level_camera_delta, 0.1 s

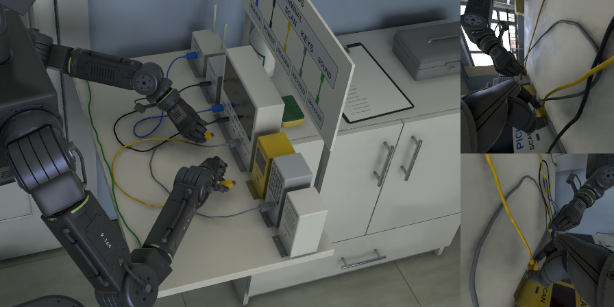R 106 1368 1229, 67 71 23, -33 0 94, 6, tips 13 26 105, 13 52 106, 6 37 56, -8 35 49, -18 34 45. L 49 1367 1386, 67 71 24, -34 0 94, 7, tips 14 -25 105, 13 -51 105, 6 -38 56, -9 -36 49, -18 -34 45. Base. Camera 2263, 6 72 70, 100 -9 0

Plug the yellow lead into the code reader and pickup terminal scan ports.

R504500501500500500494t501505499i501495499m500500500r500500500l500500500 L503500502500500500493t500494498i500505499m500500500r500500499l500500500 B500500500
